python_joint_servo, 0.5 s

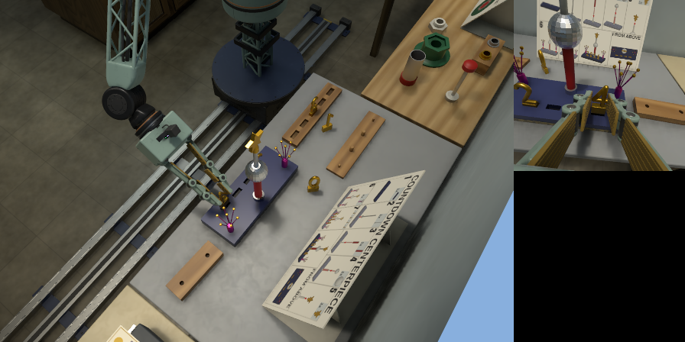R joints 73 64 79 80 54 45, 577 -885 93, 83 0 -55, 0 -100 0, 31. Torso joints 156. Base. Camera 980 -1179 1077, -32 36 -87, 79 61 -4
arm.servo_j([1.280, 1.119, 1.376, 1.397, 0.947, 0.786])
arm.gripper.move(0.031)
torso.move(0.156)
base.move(0.000, 0.000, 0.000)

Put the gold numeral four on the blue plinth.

arm.servo_j([1.276, 1.120, 1.389, 1.422, 0.932, 0.760])
arm.gripper.move(0.029)
